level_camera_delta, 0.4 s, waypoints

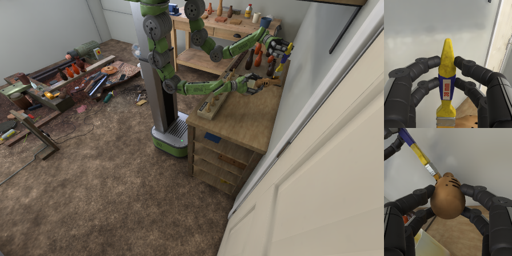R 403 524 817, 98 0 19, 15 57 -81, 32, tips 18 -24 146, 18 24 146, -18 23 145, -18 -24 146. L 501 360 856, 25 0 -97, -97 -1 -25, 15, tips 19 14 146, 18 -17 146, -18 -19 145, -18 16 146. Base. Camera 1514, 1 75 66, 100 -1 0

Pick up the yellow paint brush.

R500499501401499481485t498530486i506456474m506459476r506542479 L500500500500501500486t500471484i502543472m502543472r502459474 B500499500
